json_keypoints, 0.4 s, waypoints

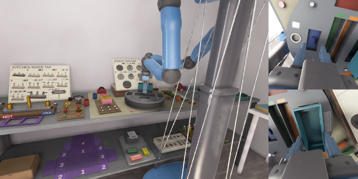R 456 136 144, 0 0 -100, 91 -41 0, 57. L 307 218 125, 0 0 -100, 91 -41 0, 36. Base. Camera -625 632 422, 91 -32 -28, -32 -95 4
{"right": {"points": [456.4, 135.3, 264.2, 420.9, 151.7, 144.3, 491.0, 119.7, 144.0]}, "left": {"points": [307.5, 218.9, 244.8, 332.9, 206.8, 124.8, 281.6, 230.1, 124.8]}, "base": [0.0, 0.0, 0.000]}

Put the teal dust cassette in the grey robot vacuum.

{"right": {"points": [454.4, 135.4, 249.8, 423.0, 150.3, 129.7, 486.9, 121.2, 129.9]}, "left": {"points": [307.2, 218.6, 245.0, 332.6, 206.6, 125.0, 281.4, 229.9, 125.0]}, "base": [0.0, -0.1, 0.000]}
